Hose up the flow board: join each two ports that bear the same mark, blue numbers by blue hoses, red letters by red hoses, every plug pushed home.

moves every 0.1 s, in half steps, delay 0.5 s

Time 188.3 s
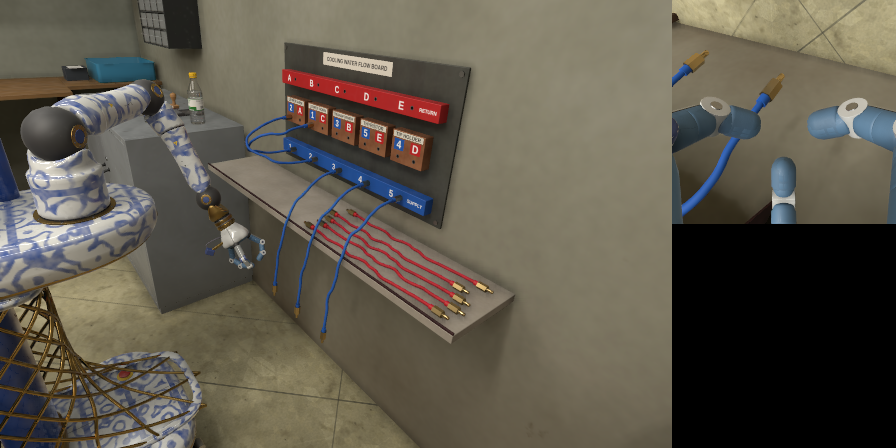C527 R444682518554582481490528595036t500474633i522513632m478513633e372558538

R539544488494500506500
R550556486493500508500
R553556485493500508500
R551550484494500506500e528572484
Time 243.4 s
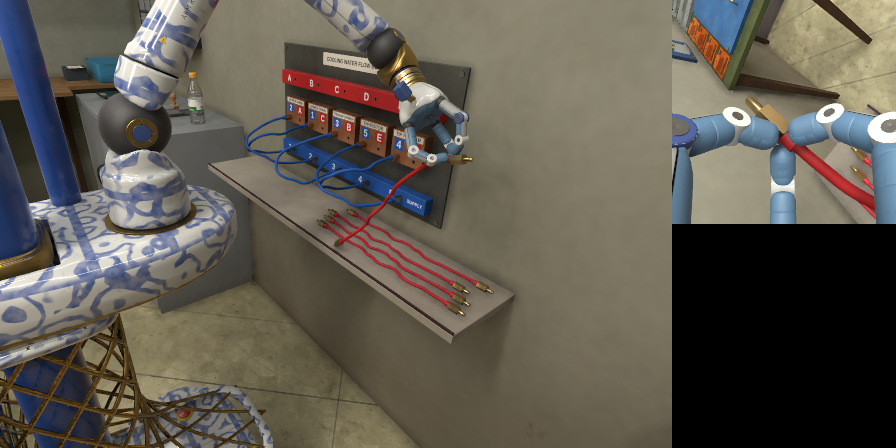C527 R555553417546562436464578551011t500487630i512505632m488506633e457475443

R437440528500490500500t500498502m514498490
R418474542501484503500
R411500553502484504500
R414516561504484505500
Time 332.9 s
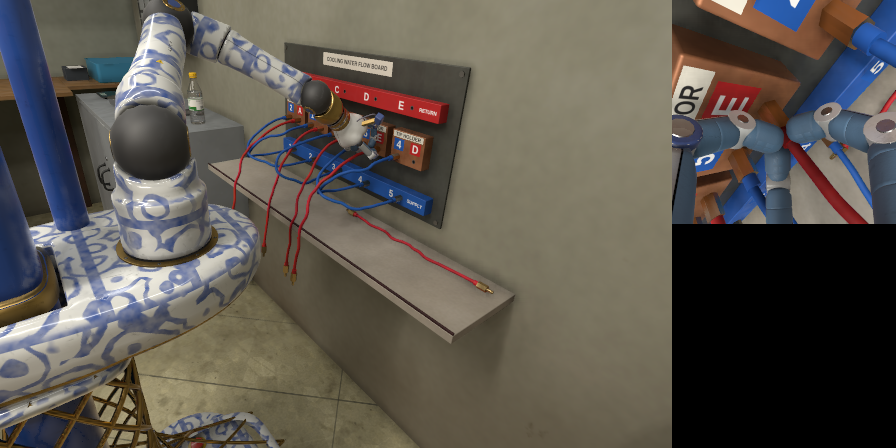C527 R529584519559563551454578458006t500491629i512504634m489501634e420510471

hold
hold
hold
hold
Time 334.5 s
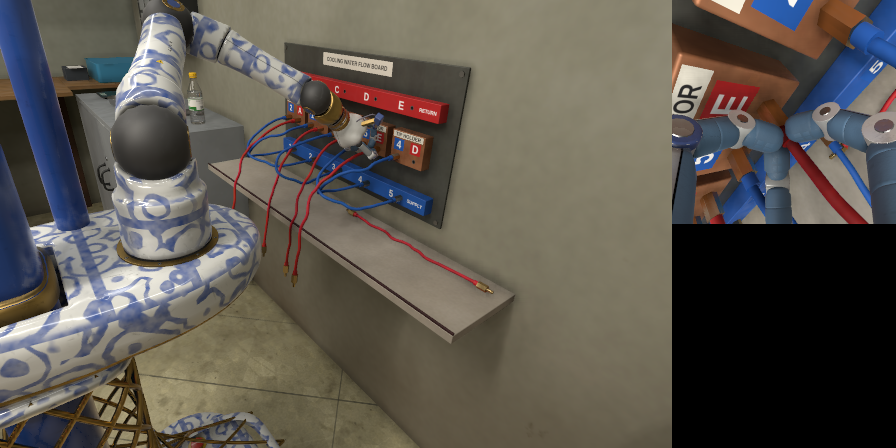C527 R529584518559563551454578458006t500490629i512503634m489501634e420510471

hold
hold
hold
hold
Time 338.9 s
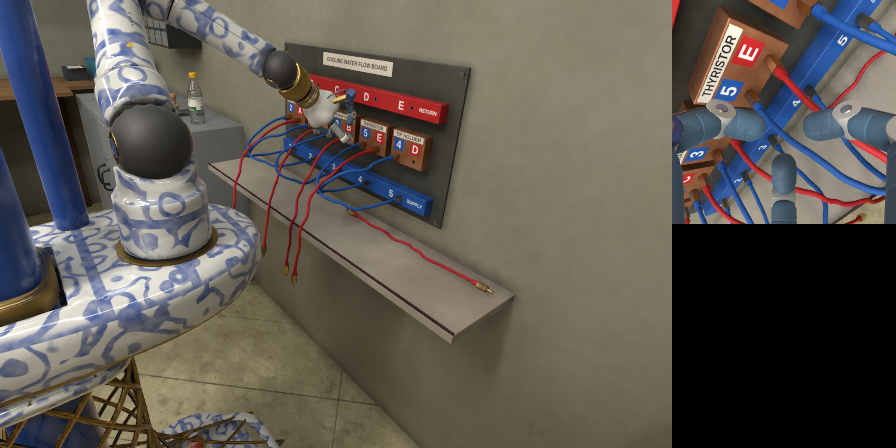C527 R507566501559562551454578458029t500478633i520511633m481511632e401487445

hold
hold
hold
R501504503501502503500
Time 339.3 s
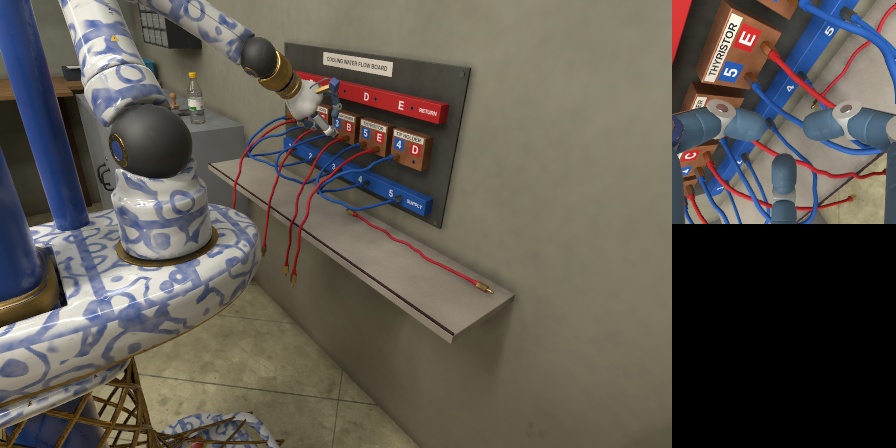C527 R502562496559563551454578458029t500478633i520511633m481511632e398484438

R503512506501504505500e520492502
R507522511502506508500e531488506
R509530517505508512500e542486511
R508534523507510516500e553482512
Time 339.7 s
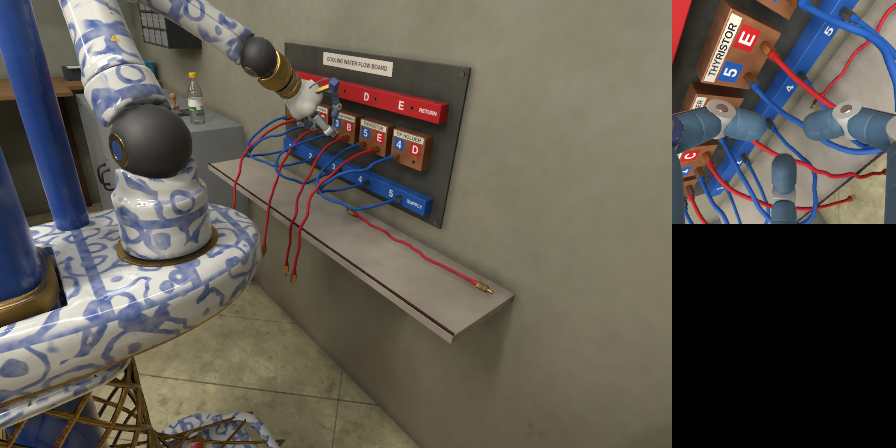C527 R502562496559563551454578458029t500478633i520511633m481511632e398484438

R505536528509512521500e563478507
R499532534512514523500e571476502
R494524538517516526500e578472492
R488512544518518529500e581470484
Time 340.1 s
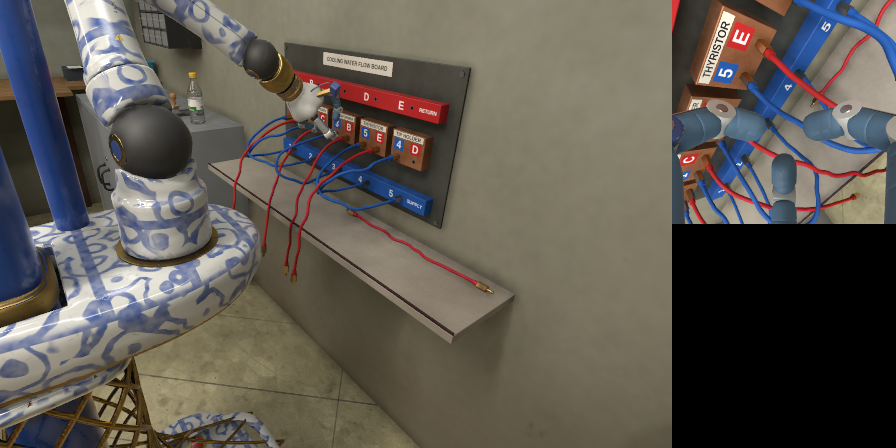C527 R502566498558565550448576461029t500478633i520511633m481511632e405482439

R490500541514516527500e580472474
R500498516500506516500e576476468
R509498492486494504500e572478463
R516490481480488498500e565480459
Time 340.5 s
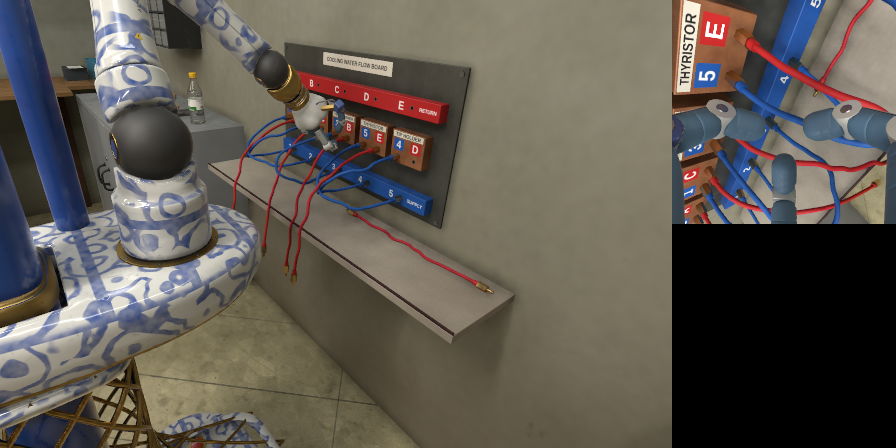C527 R503573505552569550433570473029t500478633i520511633m481511632e419477440

R513480478477486496500
R510470478480486495500
R509464480482486494500
R507460481482486494500e522488457
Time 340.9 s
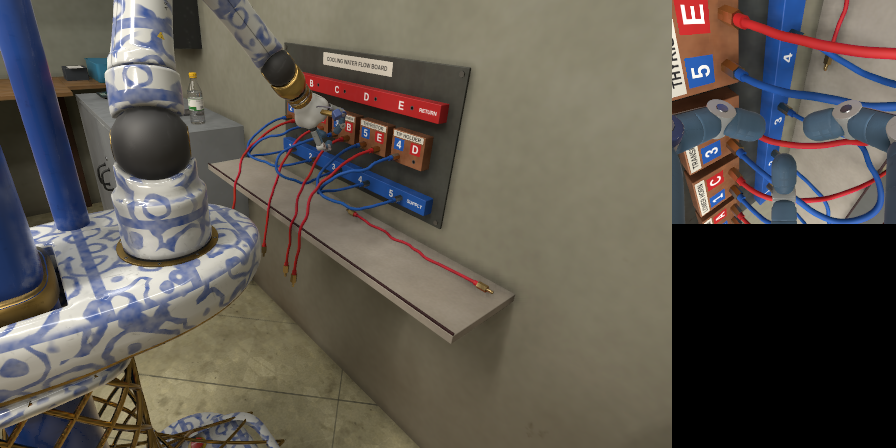C527 R501575511546574549422560483029t500478633i520511633m481511632e431473436

R506460482485486494500e516490461
R505462484488488493500e507492467
R503468488490490494500e503494474
R502476489491494495500e501496482
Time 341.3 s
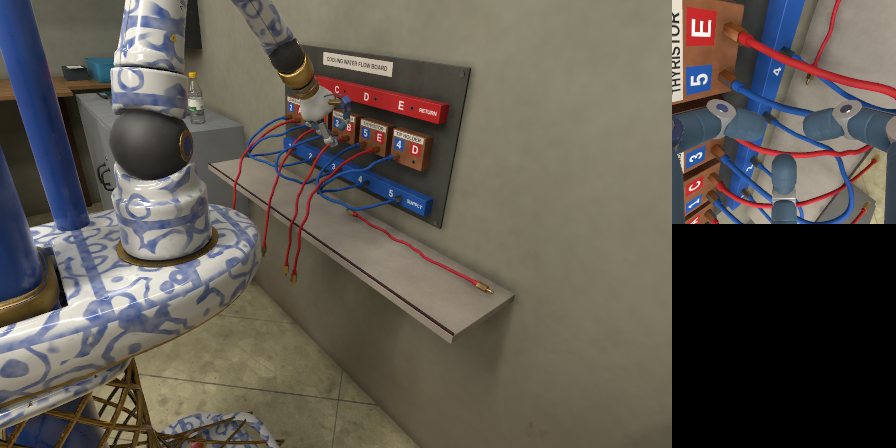C527 R504570507544579542426559467029t500478633i520511633m481511632e443469427

R501486494495496497500
R501494498
hold
hold
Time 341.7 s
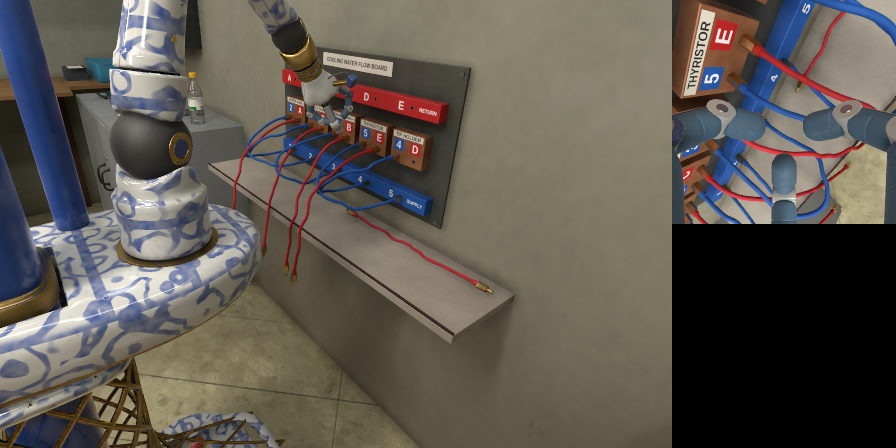C527 R506562503544581538433558454029t500478633i520511633m481511632e446466418

hold
B500504500
B501514500
B502525500
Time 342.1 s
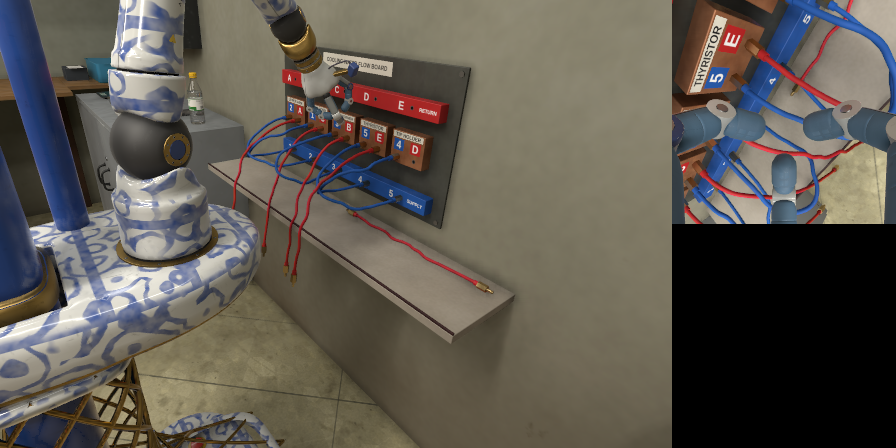C527 R506558501545582536436558449029t500478633i520511633m481511632e446466415

B503532500
B503533500
B502526500
B501513500
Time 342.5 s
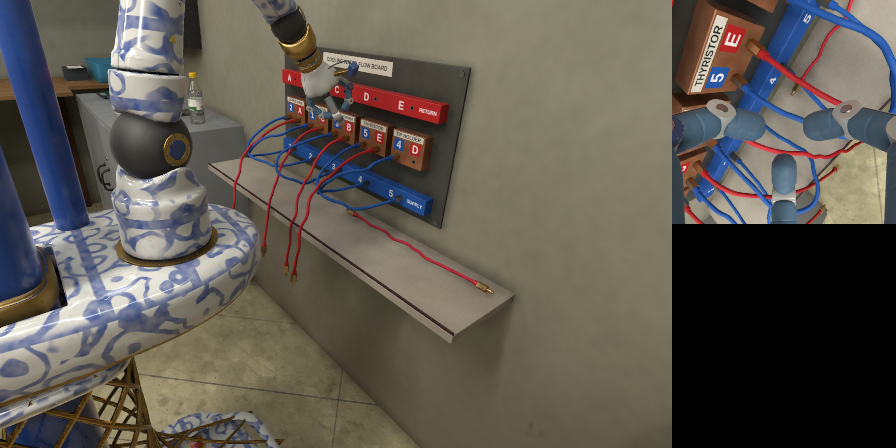C527 R506558502545582536436557449029t500478633i520511633m481511632e446466416

hold
hold
hold
hold
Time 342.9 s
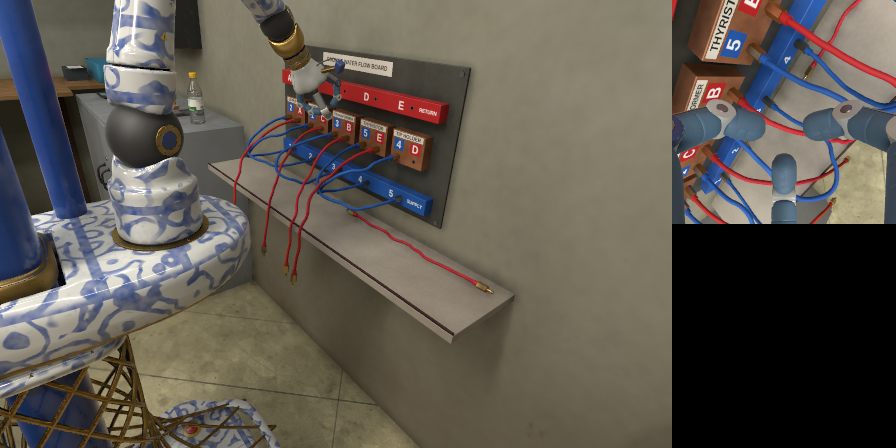C527 R498558514545582536436557449029t500478633i520511633m481511632e439466427

hold
hold
hold
R510502487499504502500t500499500m499501500
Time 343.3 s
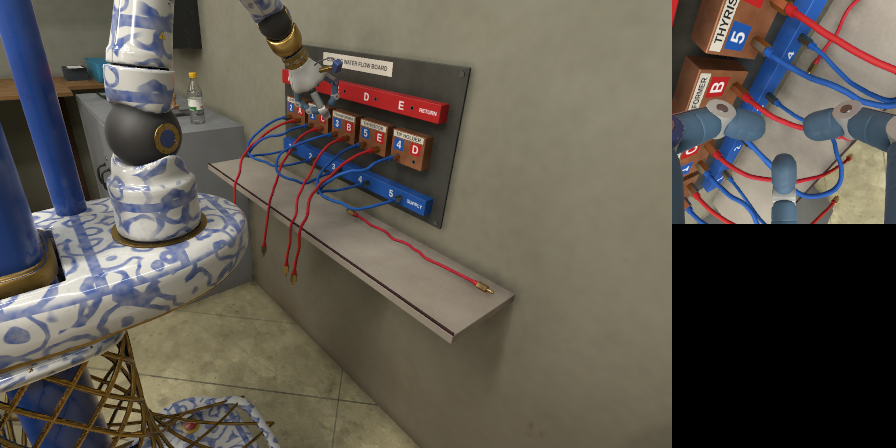C527 R497558515545582536436557449029t500478633i520511633m481511632e437466429

R523502472499508502500t500494500i505503500m494503500
R541504452500514504500t500489502i510506503m489506503
R554508439499518506500t500487507i514508509m486508510
R563508428499522506500t500486513i515508513m486508514
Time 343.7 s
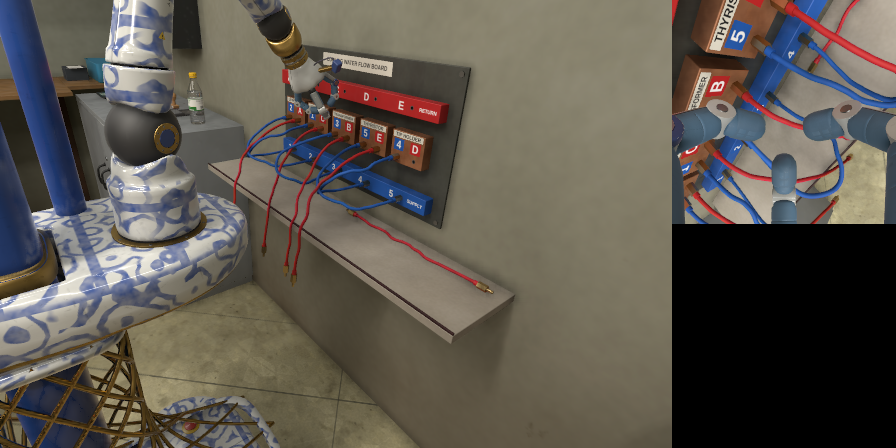C527 R497558515545582536436557449029t500478633i520511633m481511632e437466429

R566508423499524506500
R567508421499524506500
R566510423497524505500
R567508424497524505500t500499500
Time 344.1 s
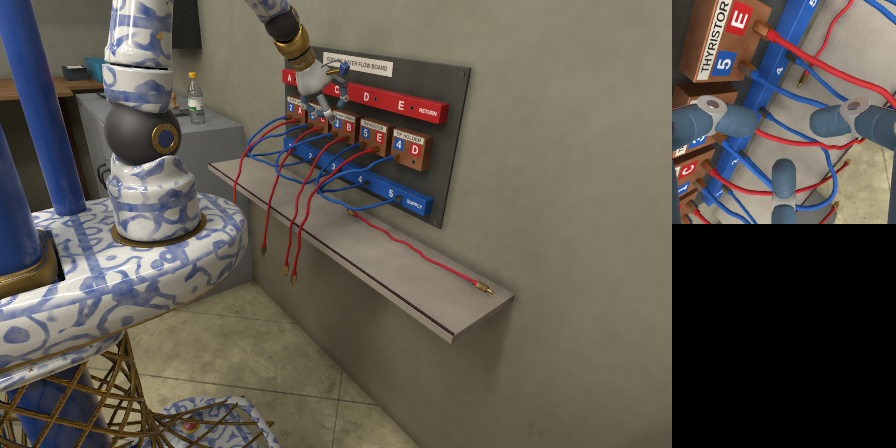C527 R504559507546583532431556454044t500470634i526515635m474515634e437466428

R568508422499522506500t500498500
R567508421499522506500t500498500
R568510422497524505500
R568514426497526505500
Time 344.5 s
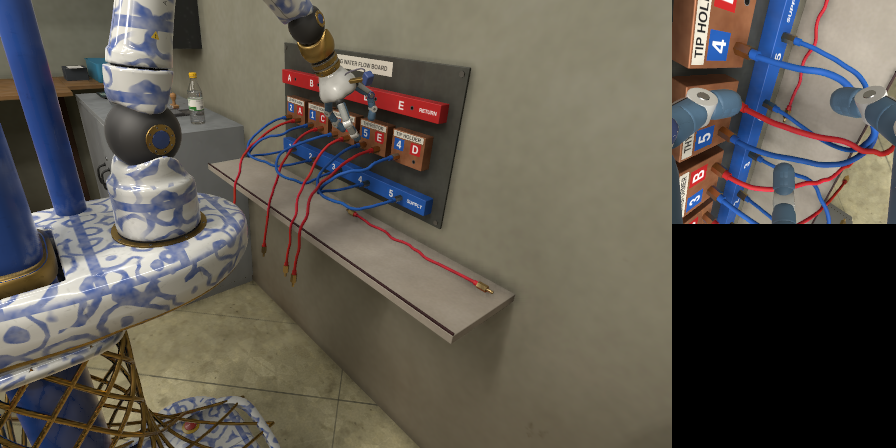C527 R518561490546586523421552466070t500459647i539522646m462522647e440465425

R567520428499526506500
R567528432498526503500
R565538440498528503500
R563548451498528503500
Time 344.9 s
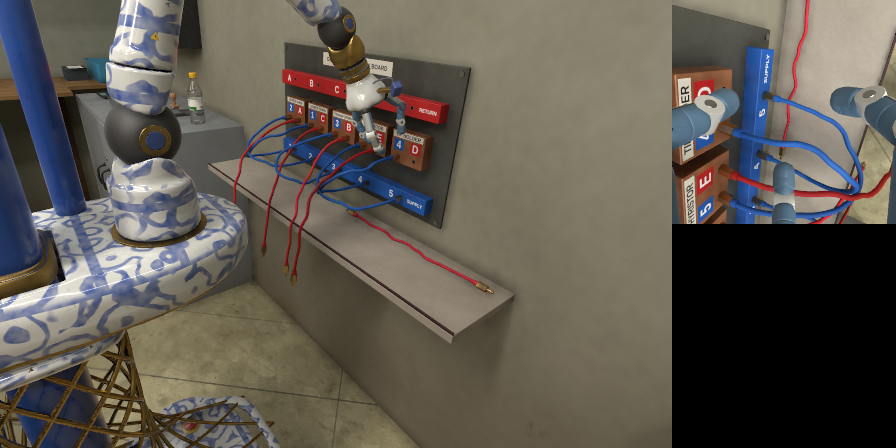C527 R535564471545588513413547482072t500456646i539522646m462522647e447467426

R561556459499528502500
R555564469498528499500
R548570477498528499500e555548548
R544572488498526499500
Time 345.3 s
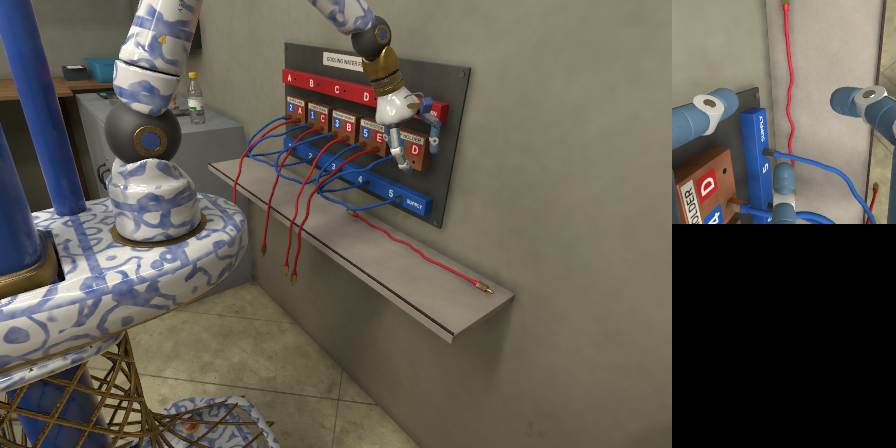C527 R548569457543590504410543497072t500456646i539522646m462522647e455469427

R541574494498524496500
R539576497498524496500
R535576499499524497500
R534576501499524497500
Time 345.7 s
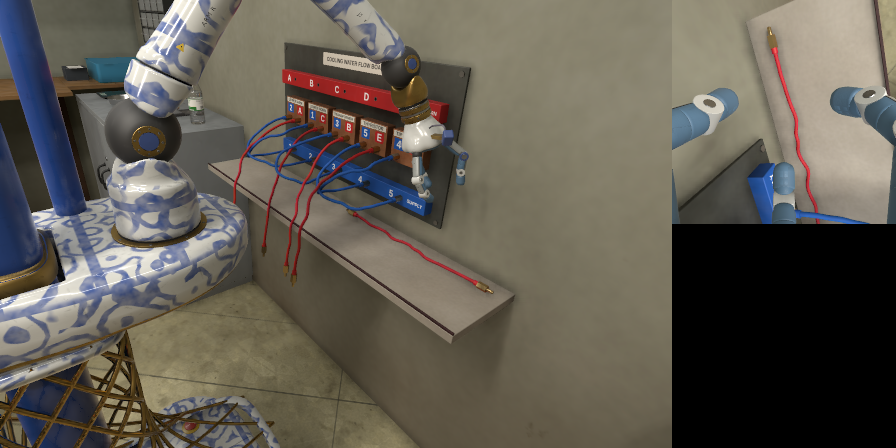C527 R561582449541591494410541516072t500456646i539522646m462522647e469477433

R535576499499524497500
R535576499499522497500
R534572501499522497500
R525556501499518497500
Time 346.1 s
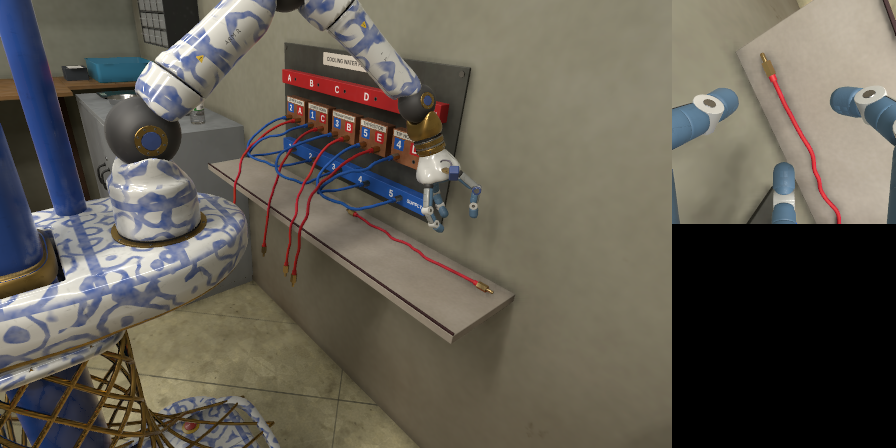C527 R571601447539591484416542535072t500456646i539522646m462522647e483494446

R516538500499512497500
R507518500
R503504499500500500500
hold
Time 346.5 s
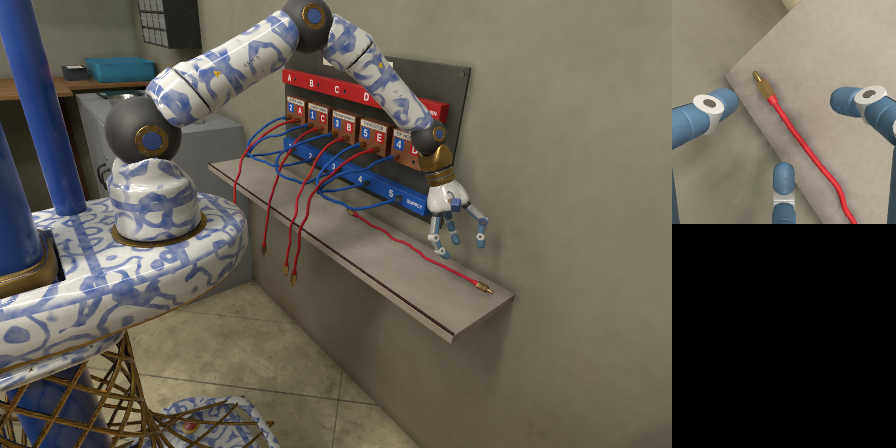C527 R577616446537590477423543547072t500456646i539522646m462522647e490506451

hold
R515508495496504500500
R529518489489506498500
R542528483485508498500
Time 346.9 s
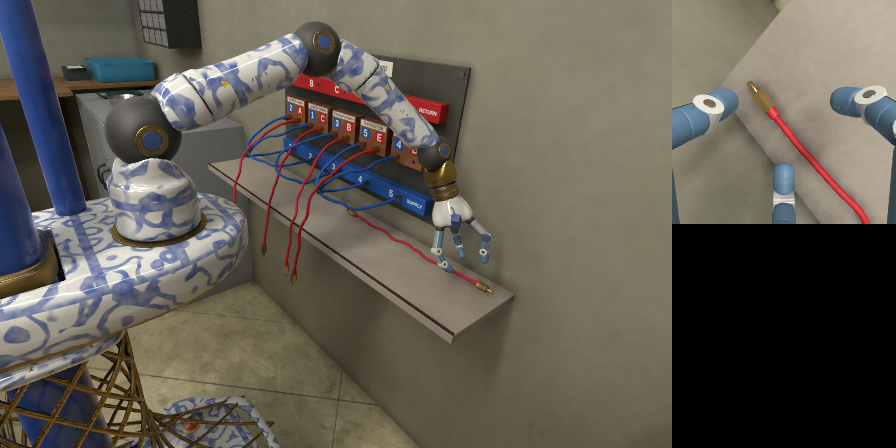C527 R580623446535590474427544553072t500456646i539522646m462522647e494517454

R543532481485510498500
R531536486489508498500
R513534494494504499500
R500526493e499528509
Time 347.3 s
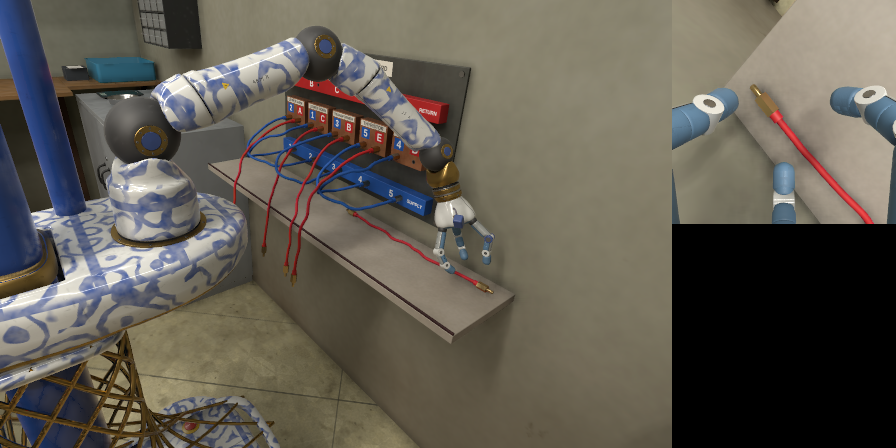C527 R584625445535589470429546553072t500456646i539522646m462522647e496522454

R490516490e493504512
R478508482e489480512
R466502475e486464513
R466500475e487466511
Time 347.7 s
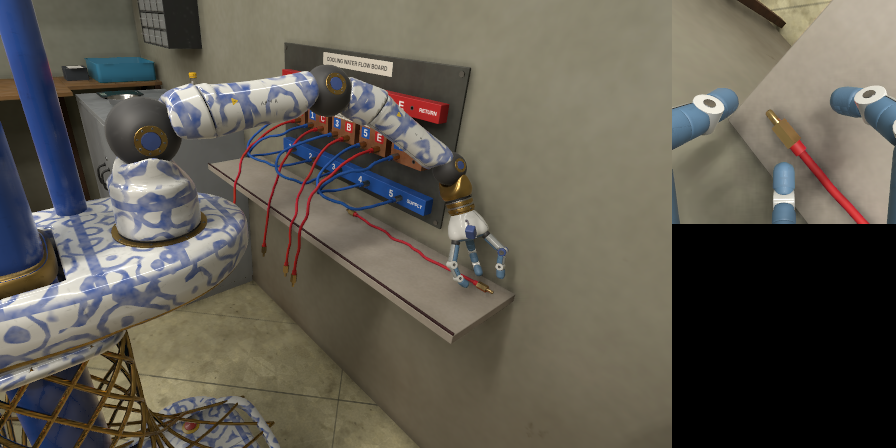C527 R590633441533586461432551553072t500456646i539522646m462522647e500537454

R470500480e489472507
R482500487
hold
hold
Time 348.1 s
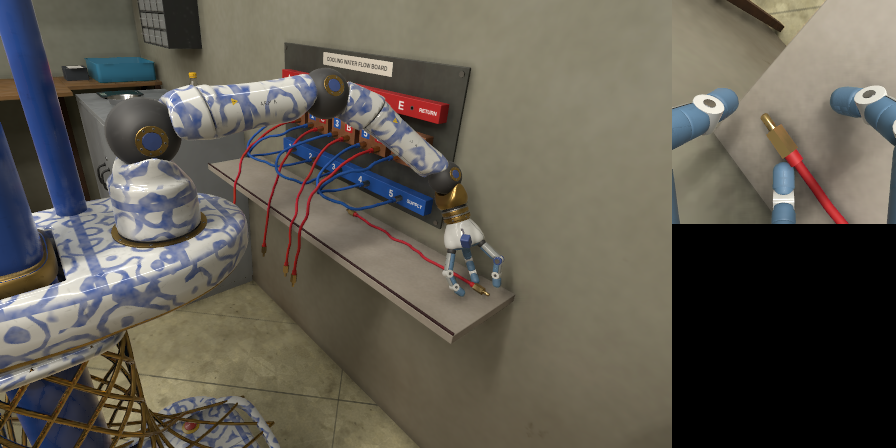C527 R586635437534585460432551553072t500456646i539522646m462522647e498534456

hold
hold
R499498502500502500500t500503497i497499497m502499497
R501496503501504498500t500507492i492496490m507496490
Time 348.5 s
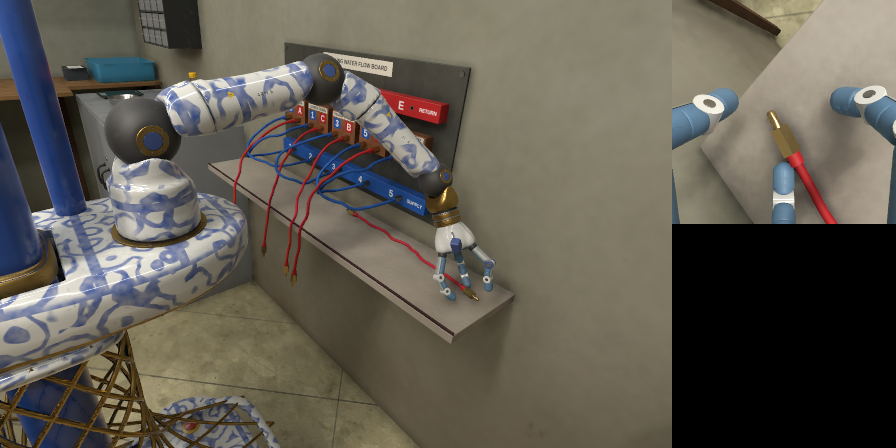C527 R582635435534585461432551552072t500456646i539522646m462522647e496530457

R501494505501508498500t500511489i489494487m510495487
R502494508501510498500t500511489i490494489m509495489
R504494509502514497500t500509494i491495495m509495495
R503494511503516495500t500505497i491495498m509495498
R502498513505518496500i495497499m505497499
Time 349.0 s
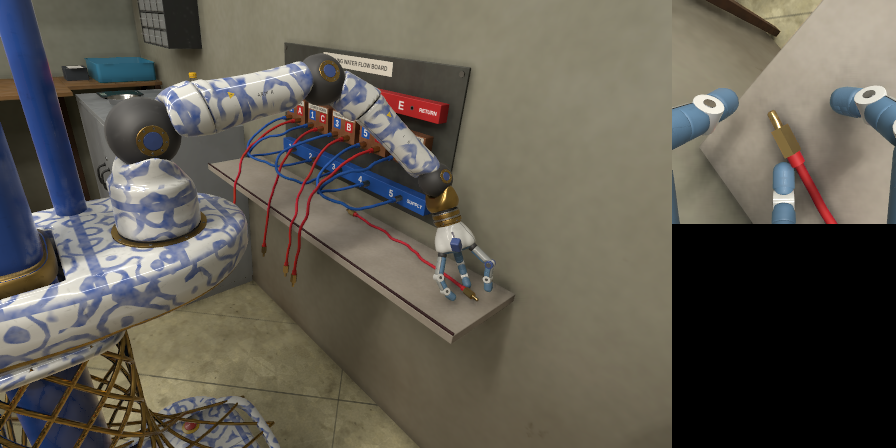C527 R582635435533585460432551553070t500457646i538522646m463521646e496531457

R503502511505520496500t500502499i496497500m505497499
R506506510503518495500t500505500i497498500m504498500
R505508512503518495500t500504500i499500500m501499500
R503506511504516498500t500503499i498499498m502499498
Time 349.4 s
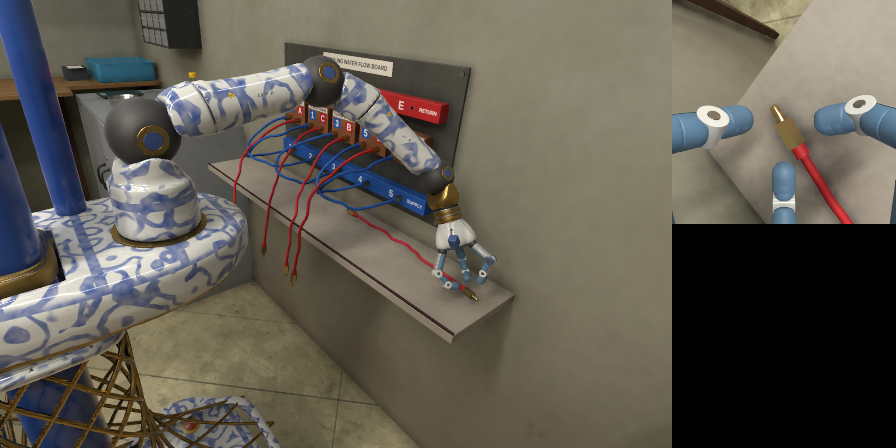C527 R582634436532585459438552559043t500470633i525515633m474515633e496532458

R502504508503512499500t500501500i499499500m501499500
R501504505501508498500m501499500
R501504503501506498500t500502499i497498499m504498499
R500506500t500501500i500501500m501500500
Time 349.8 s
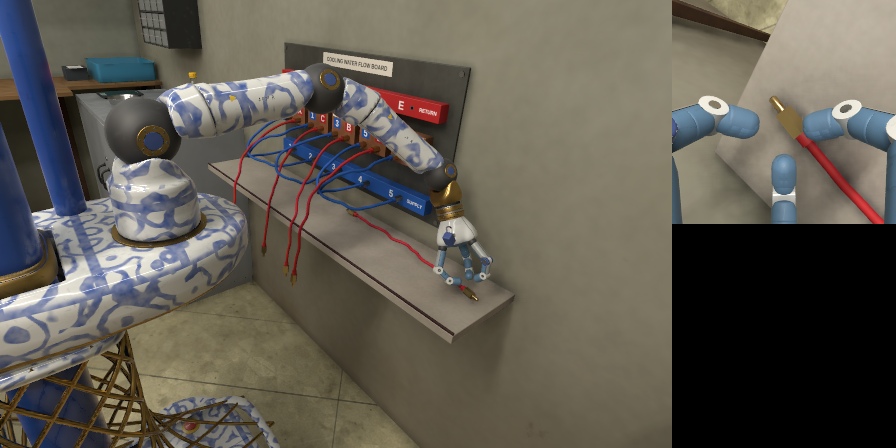C527 R583634439529585456450552569029t500476633i519511633m481511633e497537459

R501512498t500503499i497499499m503498499
R501518498t500502501i501501501m498501501
R501520498t500501500i498499500m501499500
R501518498t500500501i502501501m498501501
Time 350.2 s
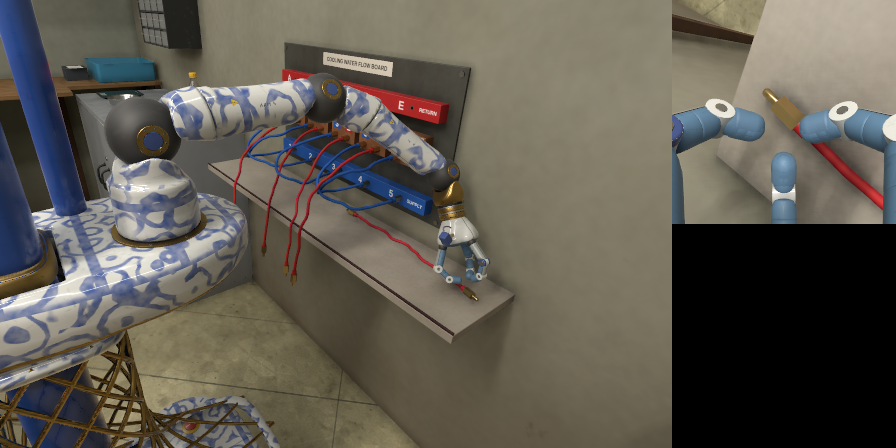C527 R583635440526586455456552574026t500477632i518510632m482510632e498540458

R500516500
hold
R500502500
hold
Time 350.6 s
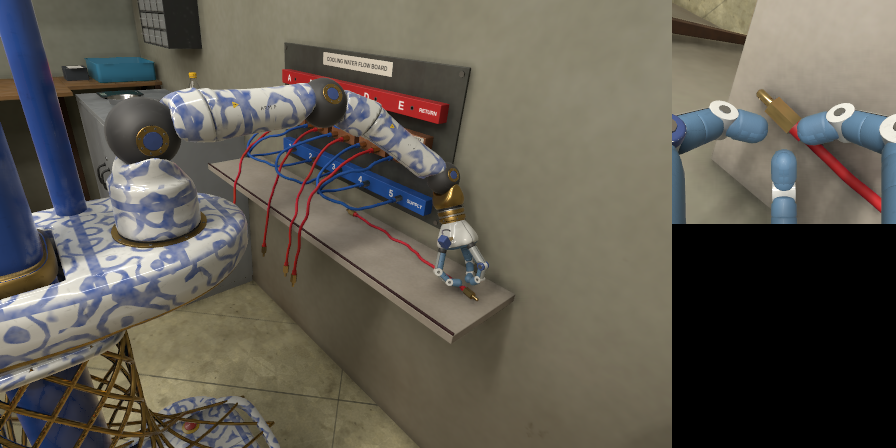C527 R583639440525586455457551574022t500480632i516510632m484509632e498543457

hold
R500502500t500501500i496497500m504498500
R501504498
R501508498i496498500m504498500
